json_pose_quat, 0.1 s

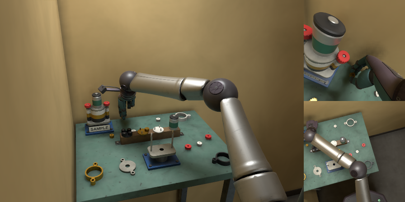R 777 73 49, 0 0 -100, 97 -25 0, 9, tips 15 35 124, 24 58 125, 6 59 126, -10 40 60, -21 40 55. Base. Camera -135 406 585, 80 -42 -43, -45 -89 2
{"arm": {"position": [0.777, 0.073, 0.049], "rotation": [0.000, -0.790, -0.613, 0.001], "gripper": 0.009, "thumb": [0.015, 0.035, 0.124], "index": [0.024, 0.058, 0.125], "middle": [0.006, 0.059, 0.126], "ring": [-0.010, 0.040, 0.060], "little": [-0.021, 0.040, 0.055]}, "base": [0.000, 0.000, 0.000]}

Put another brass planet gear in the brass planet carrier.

{"arm": {"position": [0.708, 0.064, 0.083], "rotation": [0.000, -0.645, -0.764, 0.001], "gripper": 0.000, "thumb": [0.016, 0.046, 0.121], "index": [0.023, 0.053, 0.124], "middle": [0.006, 0.053, 0.123], "ring": [-0.010, 0.041, 0.057], "little": [-0.021, 0.041, 0.053]}}
